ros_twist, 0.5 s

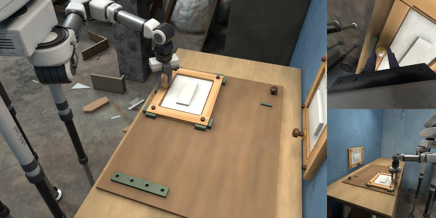R 558 227 895, 0 0 -100, 93 38 1, 30. Base. Camera 652 -685 1594, -8 73 -68, 100 9 -2

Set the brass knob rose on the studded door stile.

twist: {linear: {x: 0.000, y: 0.000, z: -0.017}, angular: {x: 0.00, y: 0.00, z: 0.00}}
gripper: {position: 0.018}
cmd_vel: {linear: {x: 0.000, y: 0.000}, angular: {z: 0.000}}
